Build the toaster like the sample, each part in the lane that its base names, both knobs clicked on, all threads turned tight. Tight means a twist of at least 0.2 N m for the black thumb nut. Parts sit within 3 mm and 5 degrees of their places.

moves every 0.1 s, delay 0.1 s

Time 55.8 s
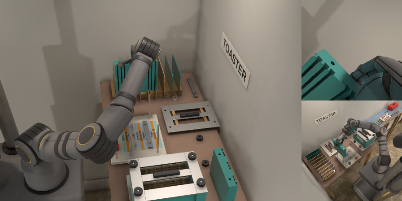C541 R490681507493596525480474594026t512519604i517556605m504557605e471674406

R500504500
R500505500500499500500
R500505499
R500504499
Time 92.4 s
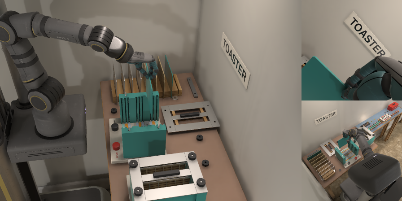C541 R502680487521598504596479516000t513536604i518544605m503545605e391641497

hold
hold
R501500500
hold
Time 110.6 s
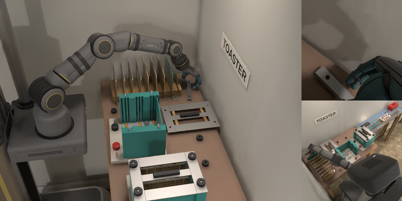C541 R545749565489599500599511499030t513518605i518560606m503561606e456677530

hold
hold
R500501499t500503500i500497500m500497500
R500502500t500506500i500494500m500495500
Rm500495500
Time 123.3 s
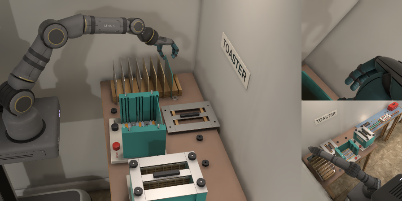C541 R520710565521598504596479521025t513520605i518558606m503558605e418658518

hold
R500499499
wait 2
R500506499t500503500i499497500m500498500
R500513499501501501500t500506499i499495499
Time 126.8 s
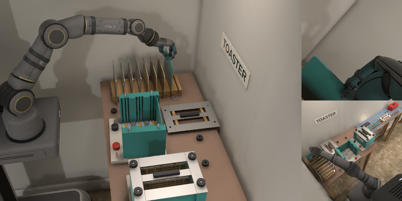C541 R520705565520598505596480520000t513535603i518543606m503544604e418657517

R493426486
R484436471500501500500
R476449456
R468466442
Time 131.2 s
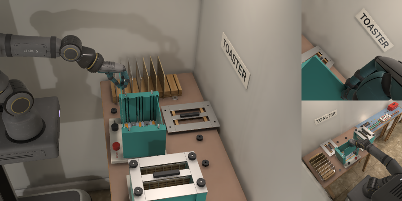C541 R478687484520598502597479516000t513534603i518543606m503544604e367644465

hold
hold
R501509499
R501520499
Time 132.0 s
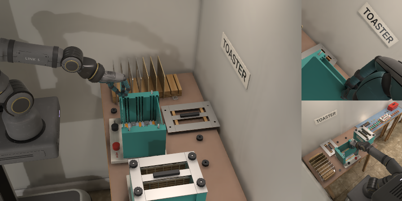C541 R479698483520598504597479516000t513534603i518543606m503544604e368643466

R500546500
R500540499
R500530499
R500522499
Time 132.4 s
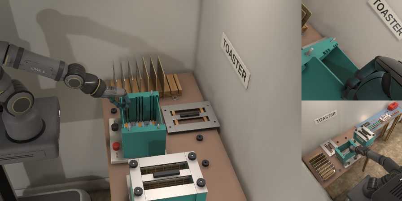C541 R479714483520598504597479516000t513534603i518543606m503544604e373642467

R501512500
hold
hold
hold
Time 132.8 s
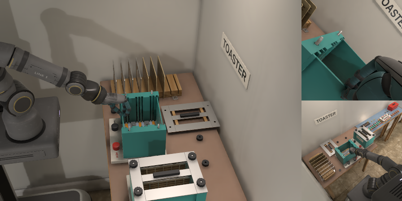C541 R479718483520598504597479516000t513534603i518543606m503544604e375642467

Rt505533480i497474485m501489494
Rt501512495i499491496m501496498
R501499500t500499500i500501500m499500500
R501496500t500499500i500501500m498501500
R501485501t500499500i500502500m499502500
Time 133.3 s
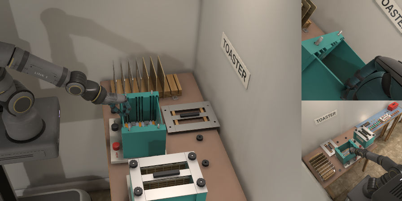C541 R479718483520598504597479516000t513532604i518544606m504545605e375642467

R501472505t500499499i500502499m499502499
R501462521501499501500t500495499i500507499m499506499
R502461540t500494500i500509499m500507500e491499512
R501475560500499500500i500507500e499495521
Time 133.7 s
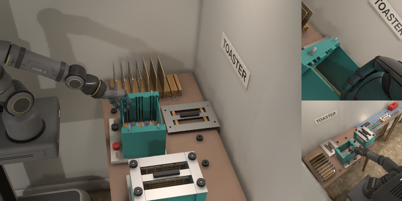C541 R479709487520598504597479516007t513529603i518548605m503549604e371642469

R500492572499499500500t500497501m501503501e506493529
R496505578500498500500
R492510580500498500500
R486511579501498500500
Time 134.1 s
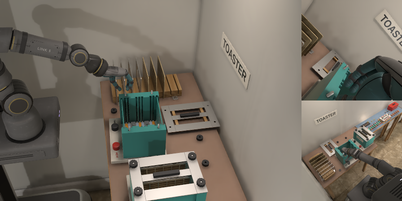C541 R477705510520598503596480517016t513525604i518553605m504553605e373640479

R481512578500498500500
R476512577
R473512575501498500500
R474516564501498500500
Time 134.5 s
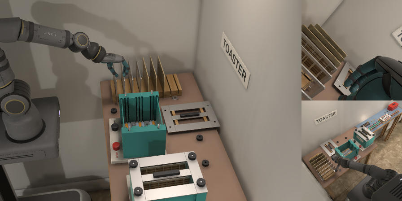C541 R470709536520598503596480519016t513525604i518553605m504553605e376639487

R478521550
R487525530
R494524514
R498517504
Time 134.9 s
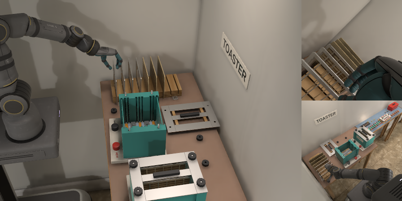C541 R462716552520598503596479520016t513525604i518553605m504553605e383639491

R500509500
hold
hold
hold
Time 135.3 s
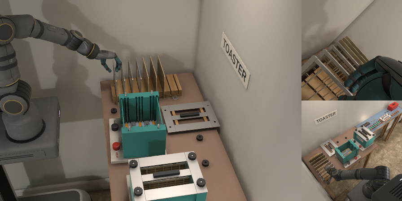C541 R462719552520598504596480520016t513525604i518553605m504553605e384639491

hold
hold
hold
R501500498
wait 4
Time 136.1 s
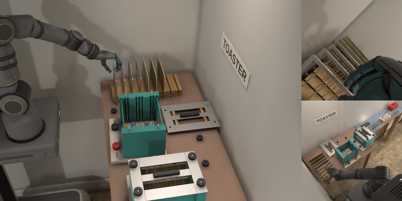C541 R462719552520598504596480520016t513525604i518553605m504553605e384639491

R502500501t500505500i500496500m500496500
R504501503500501500500
Ri500496500m500496500
R503500502t500504500i500496500m500495500
Rt499504500i500496500
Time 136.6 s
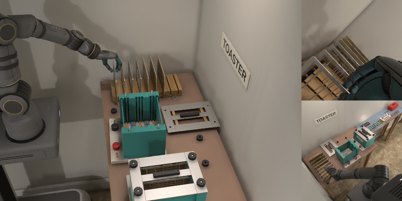C541 R463720553520598504596479519006t513530604i518549605m504548605e386639491

Ri500495500m500495500
Rt500504500i500495500m500495500
Rt500499500i500495500m500500499
Rt502518493i499490495m500495497
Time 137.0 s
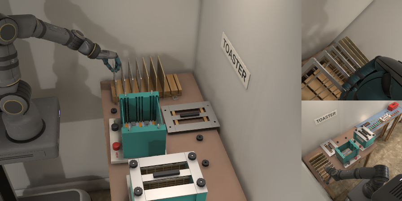C541 R463720553520598504596479520001t513532605i518545606m503545606e386639491

Rt505534480i498480488m501490493
R501498499t508543467i497473480m501485491
R500496499t507541469
R500493499t507539470i498472480m499484490
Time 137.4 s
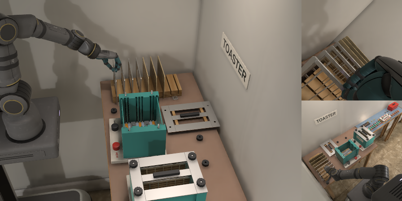C541 R463719553520598504596480520000t513536603i518545605m504545605e386639491

R500490499t507538471
R501479499m501483490
R501466499
R501447499
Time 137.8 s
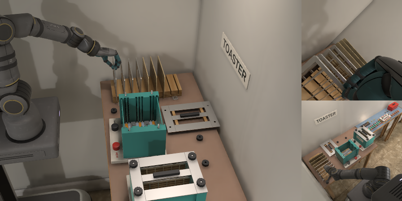C541 R463713553520598504596479519000t513536603i517544605m503545605e382639490

R501433498
R503425491
R506426479
R511439459500501500500
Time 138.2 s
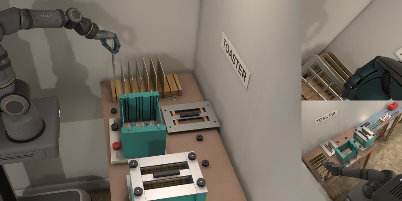C541 R464690551520598504596479519000t513536603i517544605m503545605e374639487

R516454442
R519472429500501500500
R521483423500501500500
R521490421
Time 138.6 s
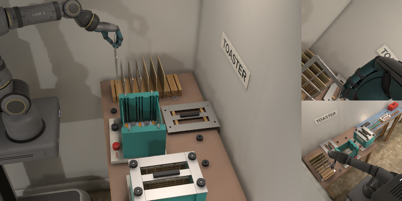C541 R470678530520598504596479518000t513536603i517544605m503545605e368640481

R522491420499502500500
R522492420
R522493421499502500500e507500486
R521499423
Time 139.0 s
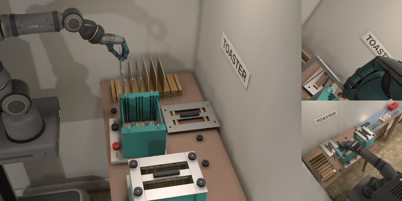C541 R478675503520598504596479517000t513536603i517544605m503545605e368641477

R519507430500502500500
R514518449
R508525471
R504521489
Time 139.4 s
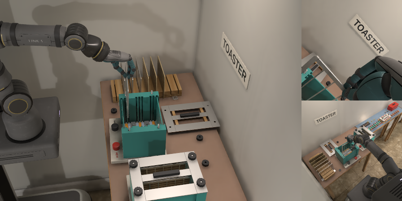C541 R484679484520598504597479515000t513536603i517544605m503545605e372641474

hold
hold
hold
hold
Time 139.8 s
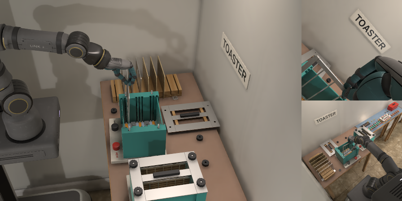C541 R484682484520598504597479515000t513536603i517544605m503545605e372640474

hold
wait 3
R500500498500499498500
R500501497500498496500
R500502497t507538472i498471480m502483489
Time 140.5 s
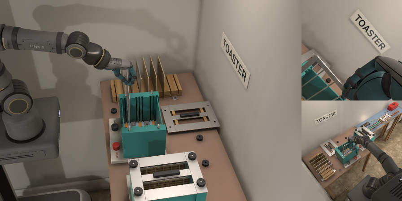C541 R484682483522597504596478516000t513536603i517544605m503545605e371641473

R501503498500498498500
R501505499
R501507499
R501506498
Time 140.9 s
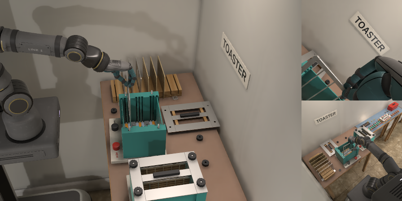C541 R484684483524597504595476517000t513536603i517544605m503545605e371641472

R501504497
R501504498499500500500
R501504501497500500500
R500505504496500499500
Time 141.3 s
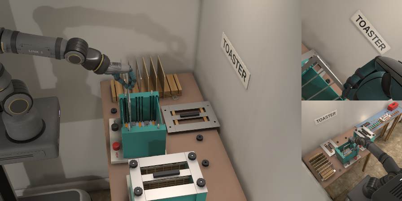C541 R485685482524597503595476518000t513536603i517544605m503545605e371641472

R500505506496500499500
R500504505497500499500
hold
hold
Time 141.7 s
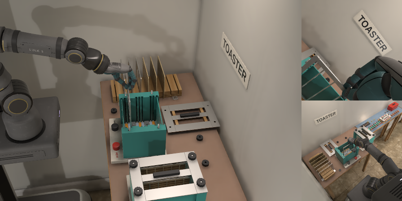C541 R484687484525597499595476519000t513536603i517544605m503545605e370641474

hold
hold
R501509500t506538473
R501519500
R501531500
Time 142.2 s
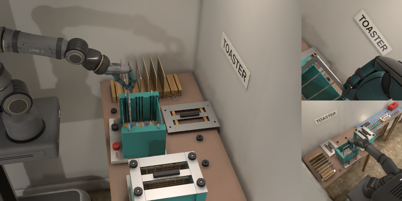C541 R484689484525597499595476519000t512536603i517544605m503545605e371641474

R500539500
R500545499
R500549499
R501546499
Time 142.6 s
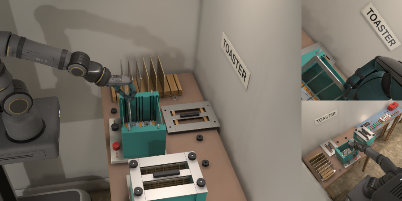C541 R484704484525597499595476519000t512536603i517544605m503545605e374640473

R501540500
R501531500
R500522500
R500513499
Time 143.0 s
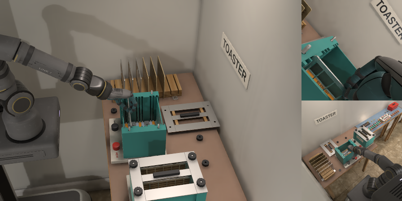C541 R484716484525597499595476519000t512536603i517544605m503545605e379640472

Rm502482488
hold
R501500500
hold
hold
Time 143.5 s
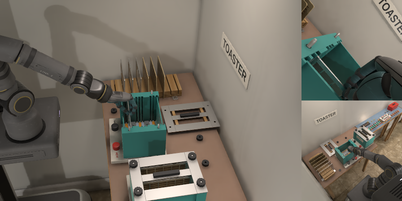C541 R484717484525597499595476519000t512536603i517544605m504545605e380640471

Rt502521490i499484492m501490495
R501499500t500501500i500499500m500499500
Rt500499500i500501500m500501500
R501496500t500499500i500502500m499502500
R501485501t500499499i500502499m499502499
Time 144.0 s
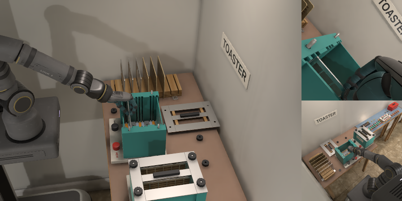C541 R484717484525597499595476519000t512533604i517546605m504546606e380640472

R503472506t500498499i500502499m499502499
R508464524500500501500t500493500i500507500m500506500
R514465544501500501500i500506501
R517479564501499502500
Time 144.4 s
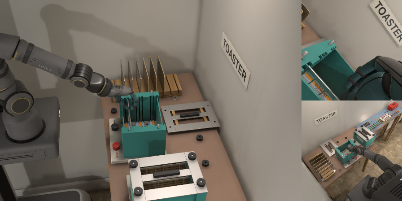C541 R486708488525597499595476519009t512529604i517551605m503550605e377639477

R517495575m500502500
R511506581502499501500
R503511582502499501500
R491511581503499501500
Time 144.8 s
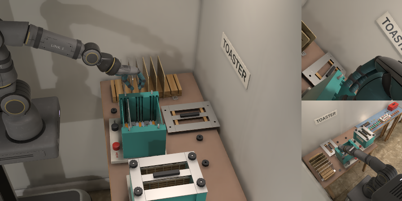C541 R490705512523597500596478519015t512526604i517553605m504553605e384638487

R481511579503499501500
R471510577503499501500
R464511573502499501500
R464516562502499501500
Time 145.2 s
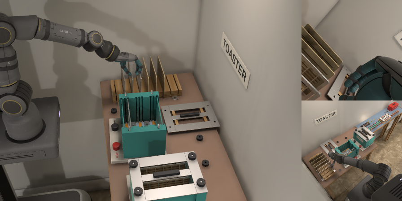C541 R482709539521598502596479520015t512526604i517553605m504553605e388639490

R470521548
R481525529
R491524514
R498517503
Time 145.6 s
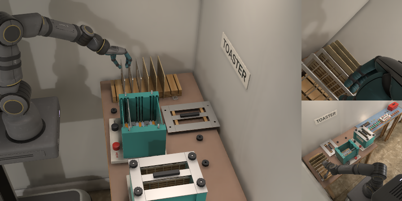C541 R472716554521598503596479520015t512526604i517553605m504553605e393639492

R500509500
hold
hold
hold
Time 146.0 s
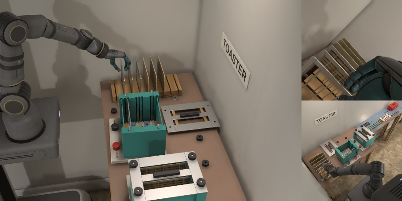C541 R471720554521598504596479520015t512526604i517553605m504553605e394639493

hold
hold
R501499498
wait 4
R501500500t500503501i500495500m500495500
R501501501501500501500
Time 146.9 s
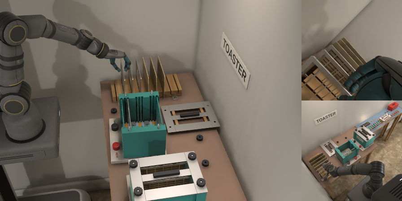C541 R471720554521598504596479520015t512526604i517553605m504553605e394639493

Rt500504500i500494500
Rt500506500i500494500m500495500
Ri500494500m500495500
Rt500505500i500494500m500495500
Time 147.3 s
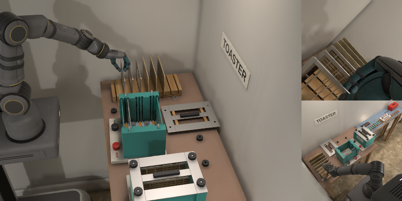C541 R471720555520598504596480520004t512531605i517546606m504547605e394639493

Ri500496499
Rt502518492i499487494m500495497
Rt505535479i498478487m500490493
R501499499t508544466i497471480m501486491
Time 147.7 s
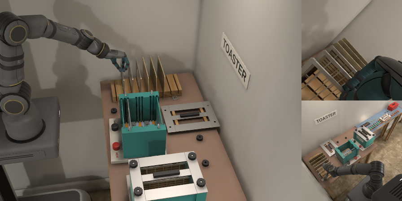C541 R471720555520598504596480520000t512532605i518542605m503543605e394639493

R501498499t508543467i497472479m502487492
R501496499t508542468i497469478m503485491
R500494499t508541469i496468478
R500490500m502484490
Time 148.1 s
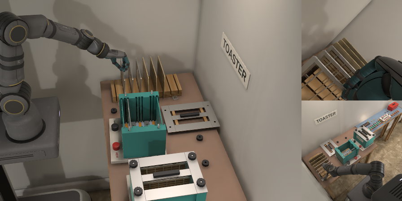C541 R472719555520598504596480520000t512535604i518543605m503544605e394639492

R500480500
R501467499
R501450499
R501435497
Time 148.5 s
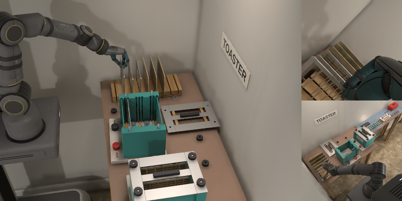C541 R472712555520598504596480520000t513535604i518543606m503544605e389639491

R503428492500500500500
R505428482
R510442463
R514457446500501500500e480501487
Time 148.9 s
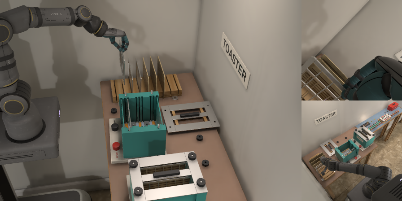C541 R473689551520598504596479519000t513535604i518543606m503544605e380639489

R518476432
R520489426
R521498423500501500500
R521500423500502500500
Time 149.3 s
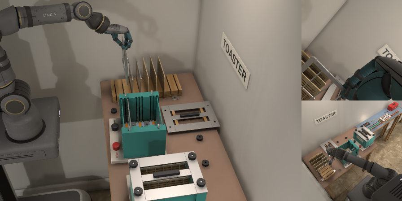C541 R479680530520598505596480518000t513535604i518543606m503544605e375639484

R520501423
R520500423499502500500
R520500424
R519501428
